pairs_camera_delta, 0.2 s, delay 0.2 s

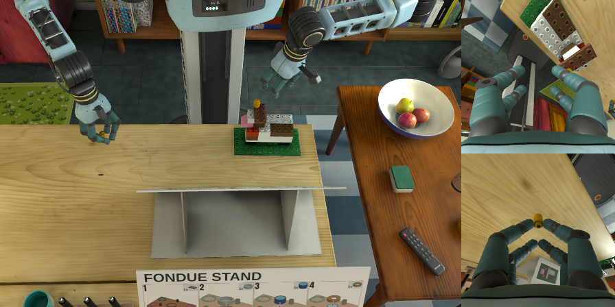R -338 -49 1138, 11 67 74, 69 -59 43, 12, tips 19 -13 131, 19 15 131, -19 8 129, -19 -8 129. L 125 -184 1121, -19 42 88, -70 57 -43, 40, tips 19 28 131, 19 -28 131, -19 -28 131, -19 28 131. Base. Camera 1001, 4 -56 -83

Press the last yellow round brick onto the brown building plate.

R: position x=+127 y=+6 z=-32 rotation rx=-0.4 ry=+0.6 rz=+0.1 grip=-12 thumb thumb_x=+0 thumb_y=+4 thumb_z=-1 index index_x=+0 index_y=-6 index_z=-2 middle middle_x=+0 middle_y=+0 middle_z=+0 ring ring_x=+0 ring_y=+0 ring_z=-1 | L: position x=+83 y=+7 z=+70 rotation rx=+0.4 ry=+0.3 rz=-0.1 grip=+1 thumb thumb_x=+0 thumb_y=+0 thumb_z=+0 index index_x=+0 index_y=+0 index_z=+0 middle middle_x=+0 middle_y=-1 middle_z=+0 ring ring_x=+0 ring_y=+0 ring_z=+0 | base forward=+0 left=+0 turn_left=+0.0
